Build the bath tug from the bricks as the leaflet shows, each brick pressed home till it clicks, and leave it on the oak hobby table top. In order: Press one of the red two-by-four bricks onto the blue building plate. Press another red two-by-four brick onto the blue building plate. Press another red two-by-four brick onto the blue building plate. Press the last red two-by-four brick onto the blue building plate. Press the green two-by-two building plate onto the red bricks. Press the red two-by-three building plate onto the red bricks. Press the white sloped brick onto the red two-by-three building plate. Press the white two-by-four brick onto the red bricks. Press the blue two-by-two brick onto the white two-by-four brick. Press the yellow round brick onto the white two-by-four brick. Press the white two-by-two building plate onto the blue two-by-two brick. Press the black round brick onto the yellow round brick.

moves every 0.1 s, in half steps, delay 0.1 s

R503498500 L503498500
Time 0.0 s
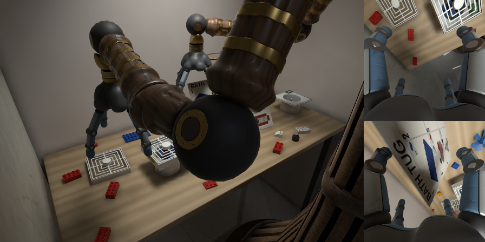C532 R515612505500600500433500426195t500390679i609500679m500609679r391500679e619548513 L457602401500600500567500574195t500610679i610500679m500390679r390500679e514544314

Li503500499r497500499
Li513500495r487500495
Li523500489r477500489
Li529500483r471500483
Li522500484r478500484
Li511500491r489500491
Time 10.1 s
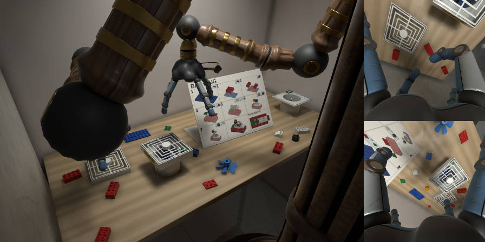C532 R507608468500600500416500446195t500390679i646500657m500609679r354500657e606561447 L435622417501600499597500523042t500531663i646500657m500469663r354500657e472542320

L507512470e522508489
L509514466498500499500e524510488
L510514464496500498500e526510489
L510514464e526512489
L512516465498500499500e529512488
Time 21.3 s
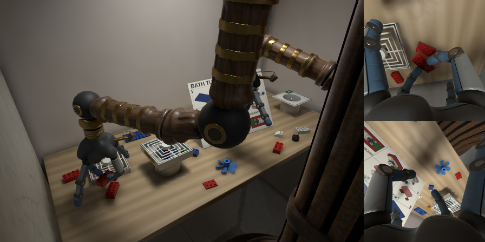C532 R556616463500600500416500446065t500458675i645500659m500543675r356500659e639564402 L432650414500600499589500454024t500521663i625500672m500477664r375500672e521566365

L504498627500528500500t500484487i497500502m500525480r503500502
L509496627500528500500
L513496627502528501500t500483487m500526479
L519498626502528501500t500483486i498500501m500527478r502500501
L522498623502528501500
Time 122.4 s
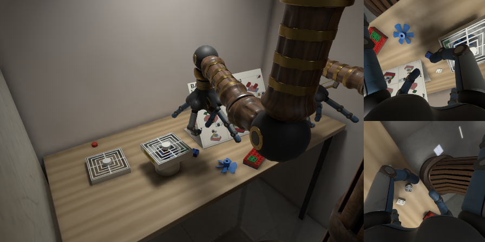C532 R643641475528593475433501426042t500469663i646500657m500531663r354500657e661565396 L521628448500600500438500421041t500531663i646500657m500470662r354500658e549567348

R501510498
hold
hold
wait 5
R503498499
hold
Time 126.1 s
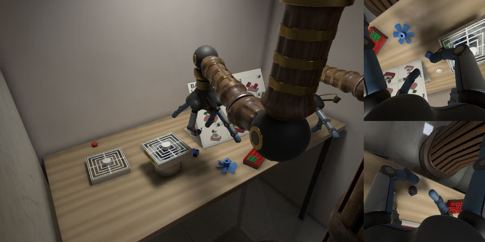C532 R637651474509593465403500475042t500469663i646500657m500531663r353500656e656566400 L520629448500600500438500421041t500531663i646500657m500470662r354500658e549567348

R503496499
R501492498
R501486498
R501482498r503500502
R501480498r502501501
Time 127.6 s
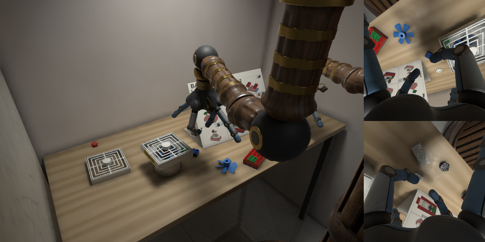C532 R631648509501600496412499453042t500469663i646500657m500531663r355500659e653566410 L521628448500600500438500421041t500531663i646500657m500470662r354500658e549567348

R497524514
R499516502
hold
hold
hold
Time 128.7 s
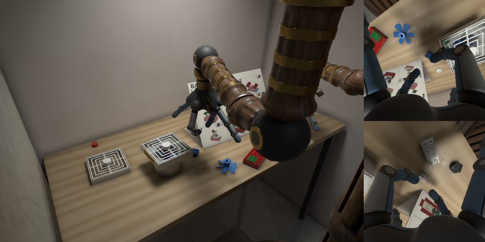C532 R631655511500600500415500448042t500469663i646500657m500531663r355500659e653566411 L521628448500600500438500421041t500531663i646500657m500470662r354500658e549567348

R500542500500488500500
R500540500t500503500m500497500
R500528500t500508500m500492500
R500512500t500512500m500488500
R499504497t500511500m500488500
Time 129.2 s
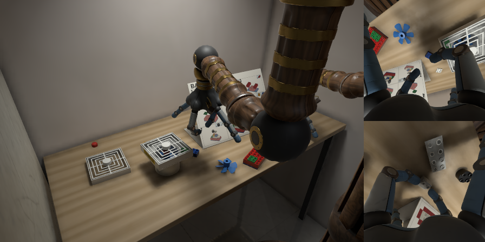C532 R631664511500600499418500443027t500477663i646500657m500524663r355500659e652567413 L521629448500600500438500421041t500531663i646500657m500470662r354500658e549567348

Rt500504497i497500502m500492495r500499500
Rt500502497i495500504m500494495r501500501
Ri495500504m500495495r502500502
R501500498t500503497i496500503
Rt500504497i496500503r502500502
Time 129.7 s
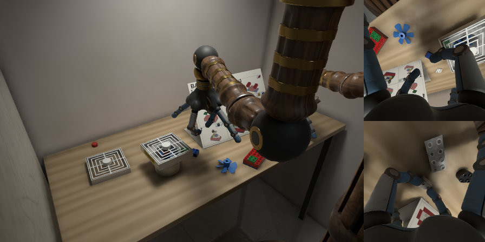C532 R631664511500600500418500443025t500478663i641500662m500522663r357500660e652567413 L521629448500600500438500421041t500531663i646500657m500470662r354500658e549567348

R501498498i496500503m500494496r502500502
R501490498
R500476496502502501500t500506497i497500503m500492495r502500501
R503454481502512501500
R505438462500528500500t500507496i497500502m500490494r502500502
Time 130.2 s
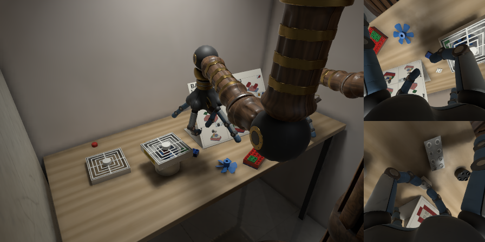C532 R631659510499600501415500447025t500478663i636500665m500522663r361500663e654566410 L521629448500600500438500421041t500531663i646500657m500470662r354500658e549567348

R506446430500552500500t500508495i497500502m500489494r506500504e514494432
R506464405500572500500t500508494i497500502m500488493
R499482397498576499500t500509494m500487492r504500503
R492494402497574501500i498500501m500486491r503500502e520482422
R481500410499572502500t500510493i498500501m500485490r503500502e534482434
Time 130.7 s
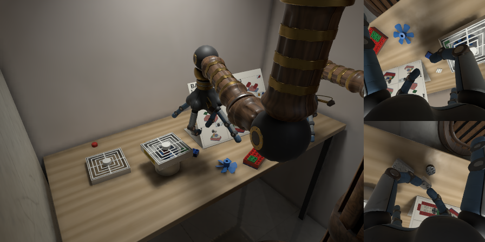C532 R631650487500600501400500506025t500478663i632500668m500523663r366500667e659563387 L521628448500600500438500421041t500531663i646500657m500470662r354500658e549566348

R470502417500568500500e534482446
R461502422498564499500i498500501m500483489r502500501e527484455
R443500425499556502500t500511492i498500501m500483488r502500502e515486465
R422500430499544502500i498500501m500482487r503500502e509492480
R407498445499526502500t500512491i498500501m500481486e501500503
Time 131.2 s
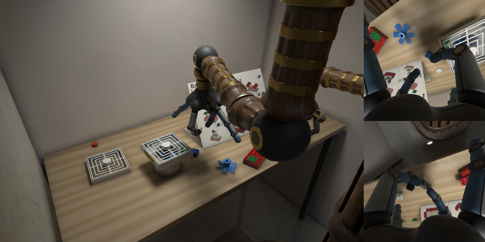C532 R617650466500600501419500559025t500478663i629500670m500522663r370500670e665559376 L521628448500600500438500421041t500531663i646500657m500470662r354500658e549567348

R398500462
R393500478499502502500t500513490i498500502m500480485r502500501
R396498491
R412498498t500514490i497500502m500478484r502500501
R434500500
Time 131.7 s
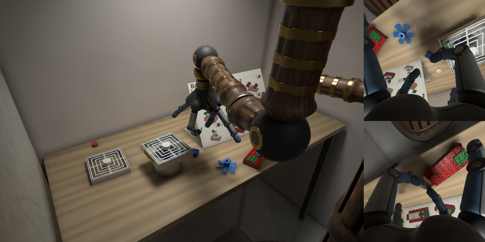C532 R590650461500600501422500563025t500478663i627500672m500522663r374500672e660562385 L520629448500600500438500421041t500531663i646500657m500470662r354500658e549567348

R464504499t500515489i497500501m500477483r502500501
R489510499t500516488i498500501m500476482r503500501
R500514500
R503514499500500500500t500516487i498500501m500475480r502500501
R502508501
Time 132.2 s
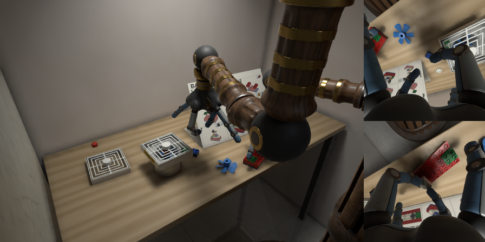C532 R585653461500600500422500563024t500479663i623500673m500523664r377500673e658564389 L521628448500600500438500421041t500531663i646500657m500470662r354500658e549567348

Rt500517486i498500501m500474479r502500502
R501500498i498500501m500473478r503500502
hold
Rt500518485i497500501m500472477r503500501
Rt500519485i497500501m500471476
hold
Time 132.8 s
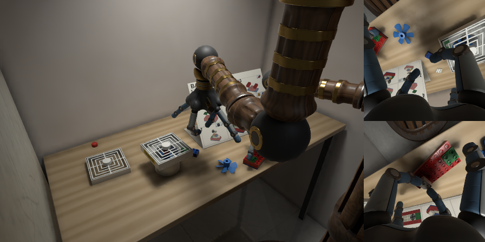C532 R585654461500600501422500563024t500479663i618500675m500523664r382500676e658564389 L520628448500600500438500421041t500531663i646500657m500470662r354500658e549567348

Rt500520484i498500501m500470475r502500501
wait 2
R504500497
R506500497
R504502497i499500501m500470474r501500501
hold
R501502498
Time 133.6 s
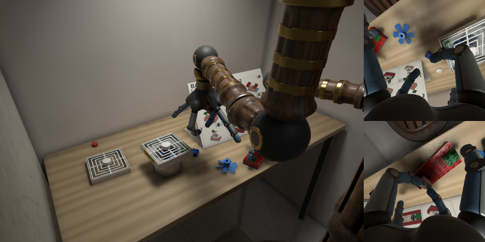C532 R585654461500600501422500563024t500479663i616500676m500523664r384500677e658563389 L520628448500600500438500421041t500531663i646500657m500470662r354500658e549567348

R503504499
hold
R502500501
R500500500
R496500498
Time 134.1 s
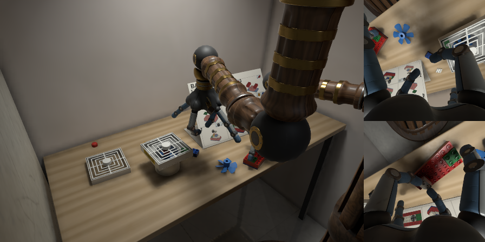C532 R585655461500600500422500563024t500479663i616500677m500523664r384500677e658563389 L520628448500600500438500421041t500531663i646500657m500470662r354500658e549567348

R500500496
R503500495
R504502497
R502506501
R502512501
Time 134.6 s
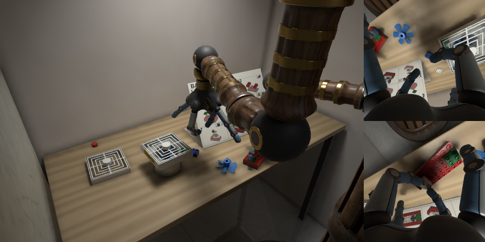C532 R585655460500600500422500563024t500479663i616500677m500523664r384500677e658563389 L520628448500600500438500421041t500531663i646500657m500470662r354500658e549567348

R502518501
R502520501
R502522501
R503522499
hold
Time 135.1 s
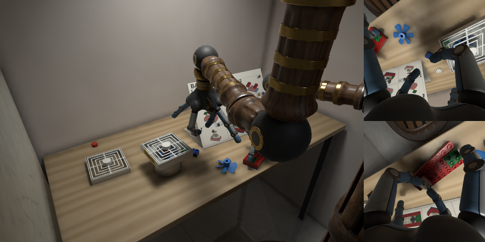C532 R585656461500600501422500563025t500478662i616500677m500523662r384500677e658564390 L520629448500600500438500421041t500531663i646500657m500470662r354500658e549566348

hold
R503508499t500511494m500483490
R503498499t500500501m500499500
R503498499t500499500m500501500
R501498498t500498499
R501496498t500497499m500503500
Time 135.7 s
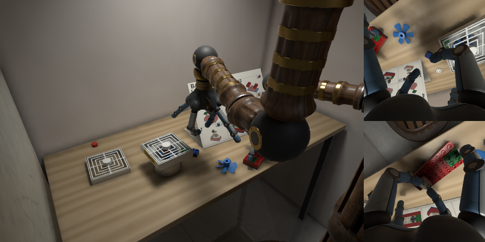C532 R585656461500600500422500563026t500477662i616500677m500523662r384500677e658564389 L520629448500600500438500421041t500531663i646500657m500470662r354500658e549567348

R501494498t500496500i511500494m500505500r489500494
R501488498t500496500i517500491r483500491
R503478499t500497501i517500490r479500487
R511470506500502500500t500496501i516500489m500504501r485500489
R522468514500508500500i514500490r489500491
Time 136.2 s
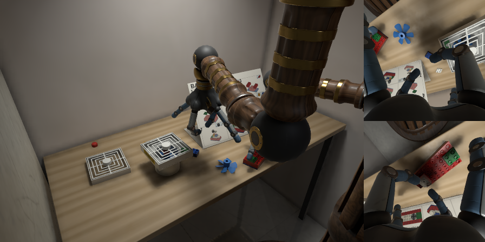C532 R586651461500600501422500563037t500471663i635500666m500528663r363500665e659563388 L520628448500600500438500421041t500531663i646500657m500470662r354500658e549567348

R547480530500518500500t500498500i510500492r491500493
R574494547500526500500m500501500r494500495
R591500559500532500500i503500498
R598500563500534500500
R600500563500536500500r496500496e497502510
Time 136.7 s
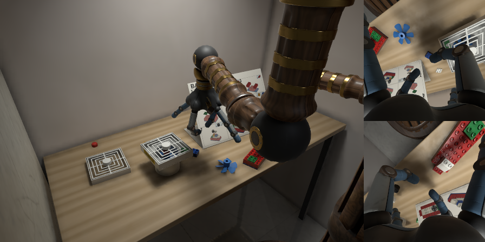C532 R606649474500600500441500580042t500469663i646500658m500531663r358500661e658563385 L520628448500600500438500421041t500531663i646500657m500470662r354500658e549567348

R600500563500536500500r495500496e501504519
R599500565501536498500
R598500563501534498500
R598498563501534498500r499500499
R596498562501534498500
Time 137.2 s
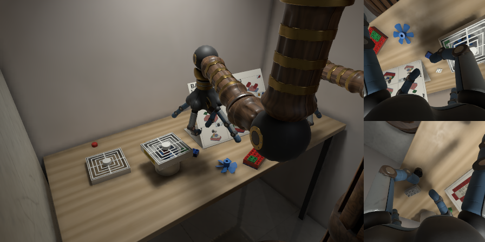C532 R634649493499600500471500596042t500469663i646500658m500531663r354500657e656564392 L521628448500600500438500421041t500531663i646500657m500470662r354500658e549567348

R582498554501530498500
R563500539501524498500
R536502522501514498500
R514508508
R502512501
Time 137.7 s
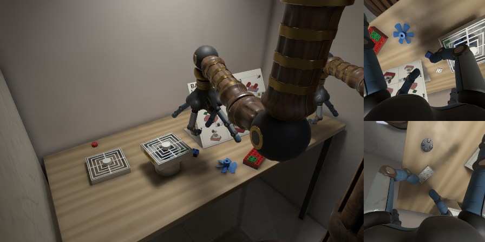C532 R648650502499600500489500599042t500469663i646500658m500531663r354500658e654565399 L521628448500600500438500421041t500531663i646500657m500470662r354500658e549567348

R499512497
R499506497500500500500
hold
R501500498
hold
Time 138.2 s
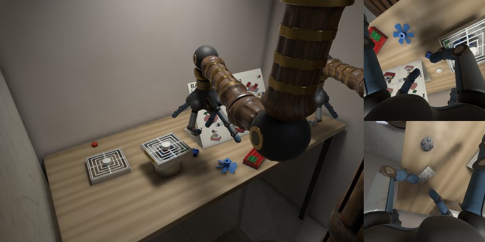C532 R648652502500600500489500599042t500469663i646500658m500531663r354500658e654566400 L521628448500600500438500421041t500531663i646500657m500470662r354500658e549567348

hold
hold
R499502497
R499508497
R497522496500498500500
R497536496
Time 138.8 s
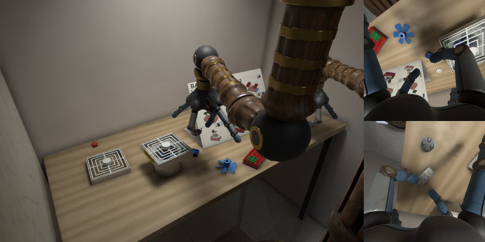C532 R648655502500600500488500599042t500469663i646500658m500531663r354500658e654566400 L521628448500600500438500421041t500531663i646500657m500470662r354500658e549567348

R500544496
R500540496t500503500m500497500
R499526497503500499500t500509500m500491500
R500512500t500512500m500488500
R501504498
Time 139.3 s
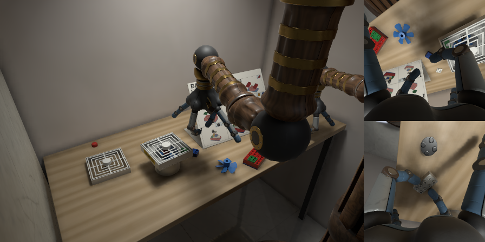C532 R648664502500600500488500599026t500478663i646500658m500523664r354500658e654566401 L521628448500600500438500421041t500531663i646500657m500470662r354500658e549567348

Rt500503497i497500502m500493495r502500502
Ri496500504m500494495r504500503
Ri495500504r503500503
Ri495500504r503500502
Rt500505497m500494496r505500504
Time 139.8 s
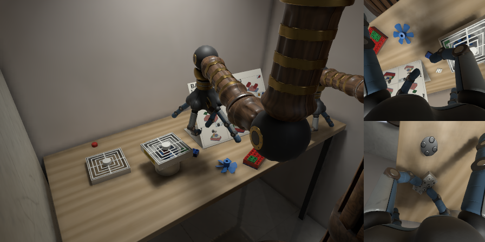C532 R648664502500600500488500599025t500477663i640500662m500522663r358500661e654566401 L521629448500600500438500421041t500531663i646500657m500470662r354500658e549567348

R499498497i497500503
R499488497t500506497i497500503m500493496r505500504
R497474496500498500500t500506496m500491495
R483448486500494500500t500507496i501500499m500490494r503500502
R462426473500488500500
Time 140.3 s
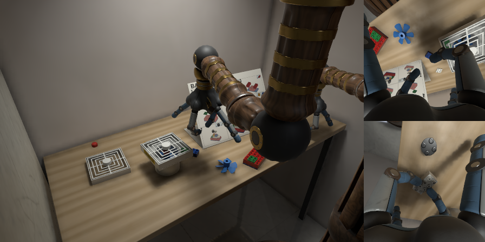C532 R646658501500600501486499599025t500478663i637500665m500522663r364500666e655565399 L521629448500600500438500421041t500531663i646500657m500470662r354500658e549567348

R435426451500480500500t500508495m500488492r503500502
R411442433498472499500t500509494i502500498m500487492
R398466424498466499500
R394488422499466502500t500510493i502500498m500486490r502500501
R394498422499466502500i503500498m500484489r503500502
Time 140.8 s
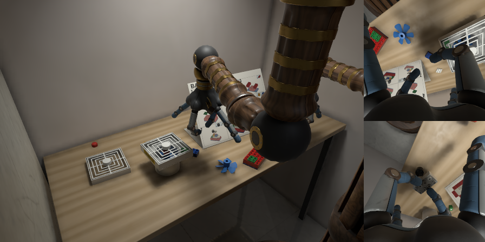C532 R623645484500600501461500592025t500478663i634500668m500523664r368500668e659563387 L520628448500600500438500421041t500531663i646500657m500470662r354500658e549567348

R396500423499466502500
R395500425499466502500t500511492i503500497m500483488r502500501
R398500424499466502500
R396500423499468502500t500512492m500481487r502500501e497502505
R400498425499468502500t500512491i502500498m500481486r502500501
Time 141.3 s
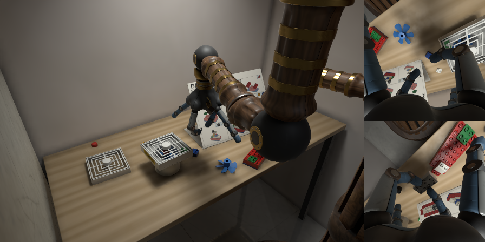C532 R594645463500600501434500575025t500478663i631500669m500522664r371500670e662562385 L520629448500600500438500421041t500531663i646500657m500470662r354500658e549567348

R413498434499472502500
R430500448499478502500t500513490i504500497m500479485r502500502
R460504469497486501500
R486510488t500514489m500478483r503500502
R499514497
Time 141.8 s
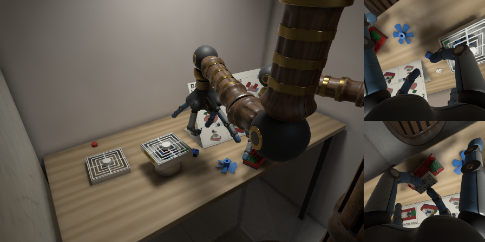C532 R578647451501600500422501562025t500478663i630500670m500522664r373500672e660563390 L520629448500600500438500421041t500531663i646500657m500470662r354500658e549567348

R503516499t500515488i503500498m500477482
R503510499t500516488m500476482r502500501
hold
Rt500516487i501500499m500475480r503500501
hold
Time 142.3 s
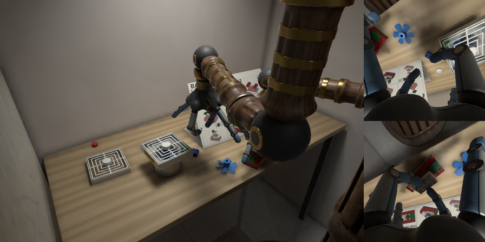C532 R578649451500600499422501562024t500479663i632500669m500523664r377500674e660563390 L520629448500600500438500421041t500531663i646500657m500470662r354500658e549567348

Rt500517486i499500500m500473478r502500501
hold
Rt500518485m500472477r502500501
hold
Rt500519485i505500497m500471476r503500501
hold
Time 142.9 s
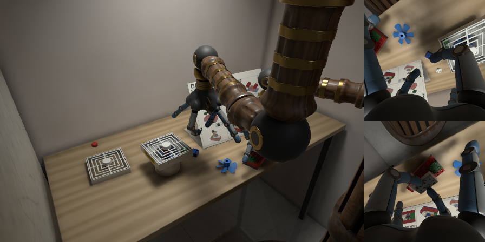C532 R578649451500600499422501562024t500479663i625500673m500523664r380500675e660563390 L520629448500600500438500421041t500531663i646500657m500470662r354500658e549567348

Rt500520484i504500498m500470475r503500501
R502502501
R503506504
R501508503i498500501m500470474r501500501
R500510500i496500502
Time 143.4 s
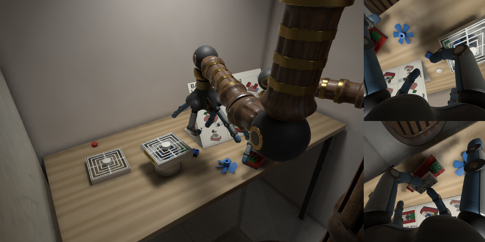C532 R578650452500600499422501562024t500479663i629500671m500523664r384500676e660564390 L520629448500600500438500421041t500531663i646500657m500470662r354500658e549567348

R501516498
R503522499i496500502
R504520500i495500502
R504514500
R500508500t500520483i495500502
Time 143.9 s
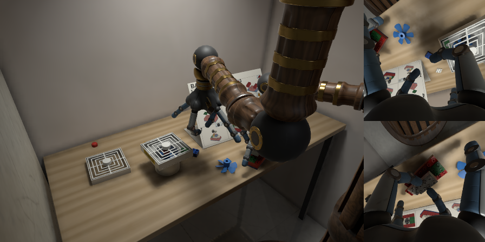C532 R579655452500600499422501562024t500479663i622500674m500523664r384500677e659564391 L520629448500600500438500421041t500531663i646500657m500470662r354500658e549567348

R499506497i495500502
R501504498
R503504499
R500502500
hold
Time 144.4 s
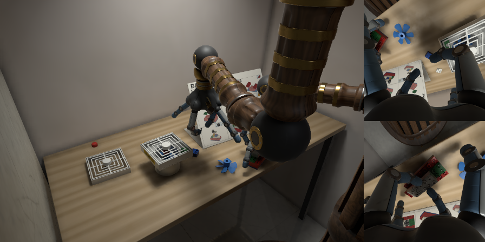C532 R578657452500600499422501562024t500479663i616500676m500523664r384500677e659564391 L520629448500600500438500421041t500531663i646500657m500470662r354500658e549567348

R501500498
R505502496
R504504497
R501506498
R501514498
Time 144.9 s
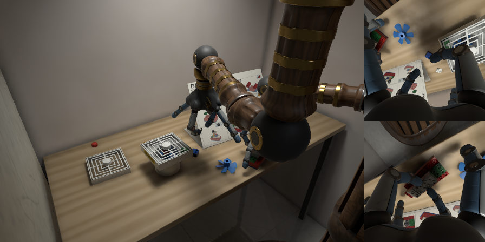C532 R578657452500600500422500562024t500479663i616500677m500523664r384500677e659564391 L520628448500600500438500421041t500531663i646500657m500470662r354500658e549567348

R501522498
R501526498
R503526499
Rt500520485m500470476
hold
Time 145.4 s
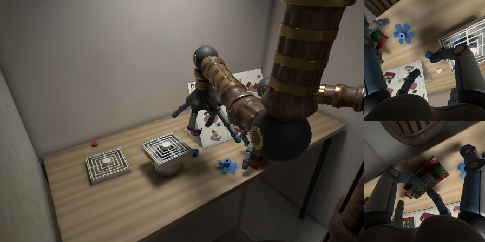C532 R578658452500600500422500562025t500478661i616500677m500523661r384500677e659564392 L521629448500600500438500421041t500531663i646500657m500470662r354500658e549566349

hold
R503510499t500511494m500483490
R503498499t500501500m500499500
R501496498t500499500m500501500
R501496498t500498499m500502499
Rt500497500m500503500
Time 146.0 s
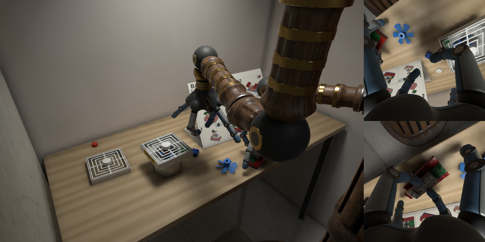C532 R578658452500600499422501562026t500477662i616500677m500523662r384500677e659564391 L520629448500600500438500421041t500531663i646500657m500470662r354500658e549567348

R501494498t500497500i510500495m500504500r490500495
R501488498t500497501i519500489m500504501r483500491
R503478499t500497501i520500488m500504501r483500490 L503500499
R513466505500496500500t500496501i518500488m500504501r484500489 L506500501498496499500
R525460513500490500500r486500490 L513498505496490495500
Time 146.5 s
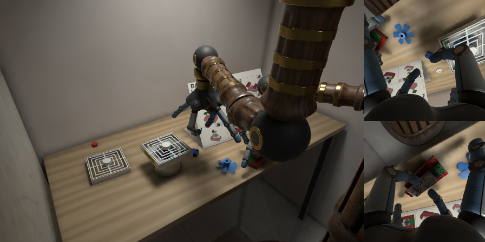C532 R579654452500600500421500562036t500472663i635500666m500528662r368500668e660564390 L521629448500600499438500421041t500531663i646500657m500470662r354500658e549567349

R552472530500478500500t500498500i507500494r489500492 L530498512493476487500
R579488548500468500500m500501500 L546500520488462480500
R594498558500462500500i502500498r498500498 L557504524488454473500
R601500562501460498500 L561510526488450471500
R602500564503458499500i501500499r498500498 L558526523491450470500
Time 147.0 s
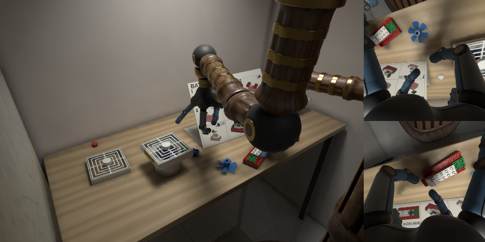C532 R597649464500600499408500538041t500470663i645500658m500530663r356500659e666562387 L532629453518598493466500406041t500531663i646500657m500470662r354500657e547566358

R601500562503458499500r497500497 L551540519495454472500
R599500561501458498500 L536548513500468479500
R597498560501460498500 L519546506502484488500
R586498551501466498500 L506534501503494495500
R568500539501474498500r496500496 L501518498
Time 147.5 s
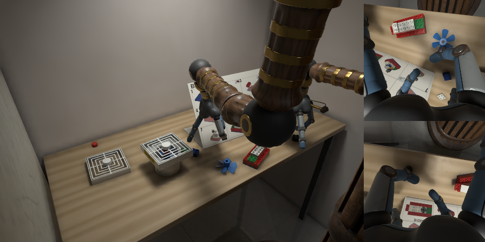C532 R625649482500600500400500500041t500470663i646500658m500530663r357500660e670562389 L543640457537593498496499400041t500531663i646500657m500470662r354500657e546566359

R538504523501484498500 L499506497
R514508508
R502512501 L499500497
R498512499502500501500
R499508497
